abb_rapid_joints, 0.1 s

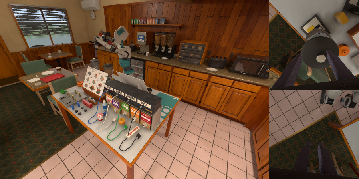R joints 139 54 -106 104 -57 107 -130, 378 -272 396, 0 0 -100, 0 100 0, 22. L joints 122 35 -91 74 -78 105 -133, 541 235 426, 22 3 -98, -11 99 0, 69. Torso joints 388. Base. Camera 384 2155 900, -21 -83 -52, -97 24 1
T_ROB_R: MoveAbsJ [138.7,54.0,-105.8,103.6,-56.7,106.9,-129.6], vmax, fine, tool0;
T_ROB_R: g_MoveTo 21.6;
T_ROB_L: MoveAbsJ [122.1,35.0,-91.0,74.3,-78.3,105.1,-133.4], vmax, fine, tool0;
T_ROB_L: g_MoveTo 68.7;
Set_torso [388.1];
Set_base [0.0,0.0,0.0];

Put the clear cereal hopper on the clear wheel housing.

T_ROB_R: MoveAbsJ [138.7,54.0,-105.8,103.6,-56.8,106.8,-129.6], vmax, fine, tool0;
T_ROB_L: MoveAbsJ [126.7,35.9,-94.6,85.0,-73.2,103.6,-115.8], vmax, fine, tool0;
T_ROB_L: g_MoveTo 77.7;
Set_base [-0.1,0.0,0.0];
